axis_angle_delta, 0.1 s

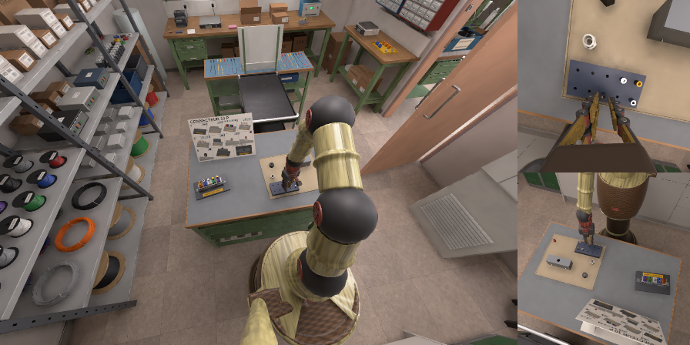R 494 -104 78, -1 0 -100, 26 -97 0, 20. Base. Camera 46 175 1028, 52 -12 -85, -22 -98 0

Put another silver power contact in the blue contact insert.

position: 0.0 0.0 -0.8; rotation: -0.81 -0.55 0.19 0.1
base: 0.0 0.0 0.0
